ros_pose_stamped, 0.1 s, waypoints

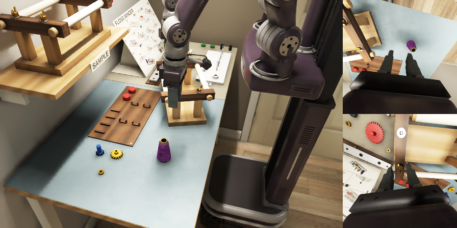R 452 -9 170, 1 1 -100, -60 80 0, 36. L 338 350 199, 0 0 -100, 0 100 0, 36. Base. Camera 177 1026 700, 19 -76 -63, -97 -26 1
right_pose: {position: {x: 0.4519, y: -0.0095, z: 0.1697}, orientation: {x: -0.314, y: 0.949, z: 0.000, w: 0.008}}
right_gripper: {position: 0.0359}
left_pose: {position: {x: 0.3385, y: 0.3495, z: 0.1991}, orientation: {x: -0.001, y: -1.000, z: -0.001, w: 0.002}}
left_gripper: {position: 0.0357}
base: {forward: 0.0000, left: 0.0000, turn_left: 0.000}

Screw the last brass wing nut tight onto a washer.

right_pose: {position: {x: 0.4519, y: -0.0095, z: 0.1877}, orientation: {x: -0.315, y: 0.949, z: 0.000, w: 0.008}}
left_pose: {position: {x: 0.3384, y: 0.3495, z: 0.1992}, orientation: {x: -0.001, y: -1.000, z: -0.001, w: 0.002}}
base: {forward: 0.0000, left: 0.0001, turn_left: 0.000}
